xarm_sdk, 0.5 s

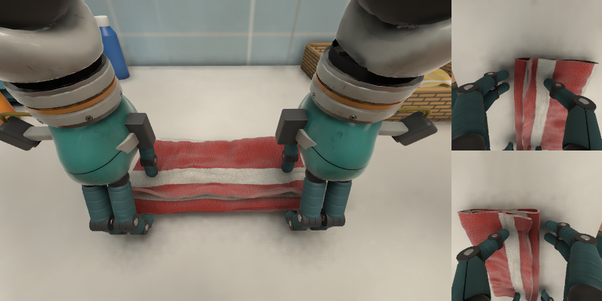R 351 -94 35, 17 0 -99, -99 -2 -17, 58, tips 0 -38 145, 12 37 147, -12 37 147. L 347 111 32, 15 2 -99, 99 0 15, 57, tips 0 37 146, 12 -37 147, -12 -37 147. Base. Head 0 42. Camera 192 0 248, 74 0 -67, 0 -100 0
right.set_servo_cartesian([351.3, -93.7, 34.9, -170.3, -0.4, -88.8])
right.set_gripper_position(393)
right.move_thumb(0.0, -38.3, 145.5)
right.move_index(11.5, 37.1, 146.7)
right.move_middle(-11.5, 37.2, 146.9)
left.set_servo_cartesian([347.1, 111.2, 31.6, 171.2, -0.9, 90.3])
left.set_gripper_position(384)
left.move_thumb(0.0, 37.4, 145.7)
left.move_index(11.5, -36.7, 146.7)
left.move_middle(-11.5, -36.7, 146.6)
base.move(0.0, 0.0, 0.0)
head.move(0.0, 42.1)

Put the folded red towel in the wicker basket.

right.set_servo_cartesian([350.5, -93.8, 31.0, -170.3, -0.4, -88.8])
right.set_gripper_position(392)
right.move_index(11.5, 36.7, 146.7)
right.move_middle(-11.5, 36.8, 146.8)
left.set_servo_cartesian([347.3, 111.3, 28.0, 171.2, -0.9, 90.3])
left.set_gripper_position(388)
left.move_thumb(0.0, 37.3, 145.7)
left.move_index(11.5, -36.2, 146.7)
left.move_middle(-11.5, -36.2, 146.5)
